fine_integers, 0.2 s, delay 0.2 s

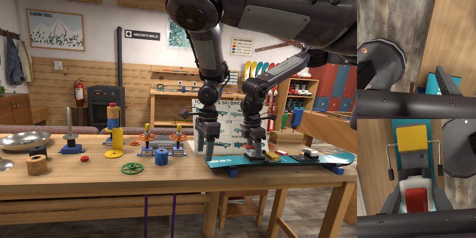R 433 1 83, -8 -22 -97, -94 34 0, 49. L 433 275 123, 0 0 -100, 97 -25 0, 68. Base. Camera -33 642 385, 85 -46 -24, -46 -88 6
43339,64,8261,16830,-24072,2029,4942,43256,27527,12275,24797,19261,-60,6825,0,0,0

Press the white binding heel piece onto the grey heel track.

43235,8,6599,16819,-24031,1983,3952,43277,27528,12250,24803,19262,-78,6825,-1,-2,-2
